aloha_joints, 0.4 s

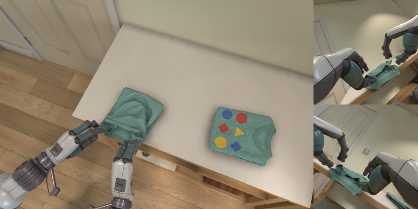R joints 86 44 -83 135 -37 -75 86, 668 -3 836, 80 18 -57, 56 12 82, 26, tips 21 34 153, 30 81 155, 6 81 155. L joints 35 40 -15 134 4 -26 35, 673 140 837, 75 -35 -57, -52 23 -82, 26, tips 21 -35 153, 30 -81 155, 6 -81 154. Torso joints 282. Base. Camera 527 -227 1743, 34 21 -92, 40 -92 -6
[0.606, 0.707, -0.264, 2.344, 0.075, -0.447, 0.611, 0.22, 0.021, -0.035, 0.153, 0.030, -0.081, 0.155, 0.006, -0.081, 0.154, 1.501, 0.765, -1.451, 2.353, -0.638, -1.315, 1.502, 0.22, 0.021, 0.034, 0.153, 0.030, 0.081, 0.155, 0.006, 0.081, 0.155, 0.282, 0.000, 0.000, 0.000]

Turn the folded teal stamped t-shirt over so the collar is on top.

[0.579, 0.694, -0.245, 2.354, 0.061, -0.429, 0.612, 0.22, 0.021, -0.034, 0.154, 0.030, -0.081, 0.155, 0.006, -0.081, 0.154, 1.502, 0.765, -1.469, 2.361, -0.663, -1.328, 1.504, 0.22, 0.021, 0.034, 0.153, 0.030, 0.081, 0.155, 0.006, 0.081, 0.155, 0.281, 0.000, 0.000, 0.000]
